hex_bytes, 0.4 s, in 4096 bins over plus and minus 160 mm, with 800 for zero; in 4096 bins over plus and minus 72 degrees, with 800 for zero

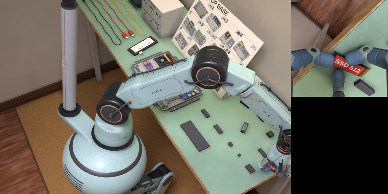R 473 1198 627, 0 100 0, -68 0 74, 20, tips 0 -17 131, 17 8 132, -16 8 132. Base. Camera 1199, 0 78 63, 100 0 0

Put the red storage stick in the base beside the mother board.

7FF800749800800800F77800800800800800800800800800800800800
